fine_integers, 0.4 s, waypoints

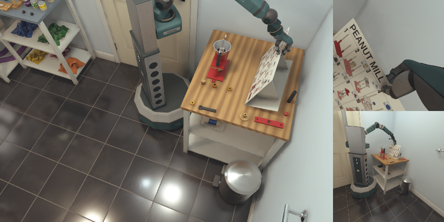R 509 -565 1043, -12 -17 -98, 81 -59 1, 0, tips 16 39 124, 23 54 125, 7 51 125. Base. Camera -406 -1247 2125, 16 49 -86, 92 -40 -6
50873,-56520,104251,26994,13694,-2859,0,1559,3892,12362,2265,5377,12468,742,5096,12512,0,0,0

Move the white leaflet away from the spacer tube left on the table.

49077,-54474,106190,27138,13635,-2838,11,1650,5680,11663,2189,4687,12173,546,4120,11922,2,0,1
